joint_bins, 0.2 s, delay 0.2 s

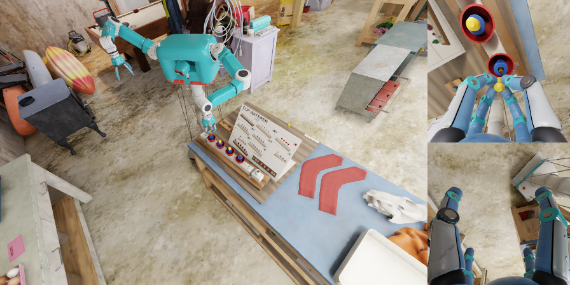R joints -5 127 23 118 131 -84 -54, 310 -375 1236, 1 1 -100, 1 100 1, 126, tips 0 -73 123, 72 0 123, 0 72 123, -72 0 123. L joints 63 58 -60 86 -98 88 29, 513 330 998, 0 0 -100, 99 -17 0, 12, tips 0 14 123, 12 0 123, 0 -12 123, -13 0 123. Torso joints 540. Base. Camera 1203 718 1849, -55 -31 -78, -33 94 -14

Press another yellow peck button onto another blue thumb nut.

128 128 128 128 128 128 128 255 128 128 128 128 128 128 128 128 128 128 128 128 126 124 126 122 125 124 125 0 128 127 128 126 128 127 128 130 127 130 128 127 128 128 128 128
